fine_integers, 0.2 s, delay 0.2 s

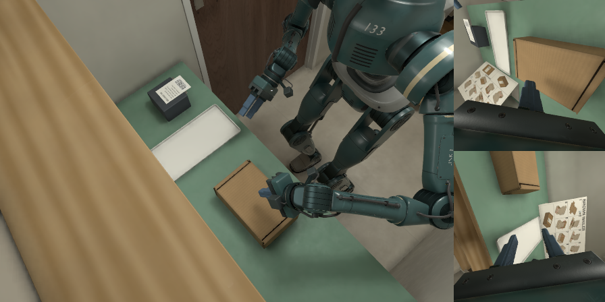R 401 -87 142, 84 22 -50, 48 13 87, 50. L 503 180 163, 33 -57 -75, 3 80 -60, 0. Base. Camera 661 434 1060, -13 -43 -90, -87 49 -10
40111,-8658,14248,13987,18175,10471,5015,50290,17987,16305,-1049,26687,-8938,0,0,0,0

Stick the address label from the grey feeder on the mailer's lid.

40110,-8666,14250,13986,18167,10469,5015,50282,17990,16315,-1051,26679,-8932,18,-3176,237,-1078
